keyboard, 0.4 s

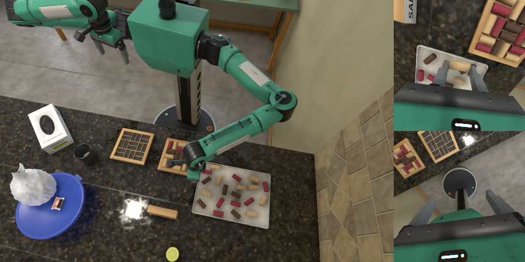R -325 615 694, 0 100 0, -89 0 45, 110. L -6 925 312, -1 100 -2, 8 2 100, 44. Base. Camera 1049, 0 87 50, 100 0 0

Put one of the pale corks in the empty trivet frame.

L> a84 w46 e2 x4
